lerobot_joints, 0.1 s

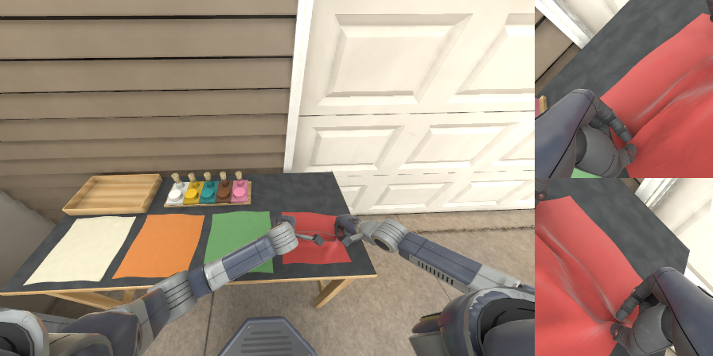R joints 85 69 -122 103 42 -32 31, 428 -296 14, -1 3 -100, 98 21 0, 0, tips 16 35 123, 17 52 123, 7 45 63, -10 43 56, -22 41 51. L joints -3 28 -63 85 -4 -75 57, 434 -97 14, -1 -3 -100, -98 21 0, 0, tips 16 -36 123, 17 -52 123, 7 -45 63, -10 -43 56, -22 -41 51. Torso joints 610. Base. Camera 112 -5 672, 70 -3 -72, -4 -100 0
{"right_j1.pos": 85.0, "right_j2.pos": 68.9, "right_j3.pos": -121.5, "right_j4.pos": 102.7, "right_j5.pos": 42.1, "right_j6.pos": -32.0, "right_j7.pos": 30.8, "right_grip.pos": 0, "right_thumb_x.pos": 15.7, "right_thumb_y.pos": 34.8, "right_thumb_z.pos": 123.2, "right_index_x.pos": 16.8, "right_index_y.pos": 52.0, "right_index_z.pos": 123.2, "right_middle_x.pos": 6.6, "right_middle_y.pos": 44.8, "right_middle_z.pos": 62.8, "right_ring_x.pos": -10.1, "right_ring_y.pos": 42.6, "right_ring_z.pos": 56.1, "right_little_x.pos": -21.7, "right_little_y.pos": 41.5, "right_little_z.pos": 51.0, "left_j1.pos": -2.6, "left_j2.pos": 28.5, "left_j3.pos": -63.0, "left_j4.pos": 84.8, "left_j5.pos": -4.0, "left_j6.pos": -74.8, "left_j7.pos": 56.9, "left_grip.pos": 0, "left_thumb_x.pos": 15.7, "left_thumb_y.pos": -36.3, "left_thumb_z.pos": 122.7, "left_index_x.pos": 17.0, "left_index_y.pos": -51.6, "left_index_z.pos": 122.7, "left_middle_x.pos": 6.8, "left_middle_y.pos": -44.6, "left_middle_z.pos": 63.0, "left_ring_x.pos": -10.5, "left_ring_y.pos": -43.3, "left_ring_z.pos": 55.7, "left_little_x.pos": -22.0, "left_little_y.pos": -41.5, "left_little_z.pos": 51.3, "t1.pos": 609.6, "forward.pos": 0.0, "left.pos": 0.0, "turn_left.pos": 0.0}

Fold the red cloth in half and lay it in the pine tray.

{"right_j1.pos": 85.3, "right_j2.pos": 69.0, "right_j3.pos": -121.5, "right_j4.pos": 103.0, "right_j5.pos": 42.0, "right_j6.pos": -32.0, "right_j7.pos": 30.9, "right_grip.pos": 1, "right_thumb_x.pos": 15.7, "right_thumb_y.pos": 45.9, "right_thumb_z.pos": 119.5, "right_index_x.pos": 17.8, "right_index_y.pos": 44.9, "right_index_z.pos": 120.3, "right_middle_x.pos": 6.5, "right_middle_y.pos": 44.3, "right_middle_z.pos": 63.5, "right_ring_x.pos": -10.3, "right_ring_y.pos": 42.8, "right_ring_z.pos": 55.7, "right_little_x.pos": -21.3, "right_little_y.pos": 41.4, "right_little_z.pos": 51.4, "left_j1.pos": -2.6, "left_j2.pos": 28.6, "left_j3.pos": -62.9, "left_j4.pos": 85.1, "left_j5.pos": -4.0, "left_j6.pos": -75.1, "left_j7.pos": 56.7, "left_grip.pos": 0, "left_thumb_x.pos": 16.6, "left_thumb_y.pos": -44.8, "left_thumb_z.pos": 120.0, "left_index_x.pos": 18.0, "left_index_y.pos": -45.3, "left_index_z.pos": 120.2, "left_middle_x.pos": 6.8, "left_middle_y.pos": -44.7, "left_middle_z.pos": 63.0, "left_ring_x.pos": -10.2, "left_ring_y.pos": -43.0, "left_ring_z.pos": 55.6, "left_little_x.pos": -21.5, "left_little_y.pos": -41.4, "left_little_z.pos": 51.3, "t1.pos": 609.5, "forward.pos": 0.0, "left.pos": -0.1, "turn_left.pos": 0.0}
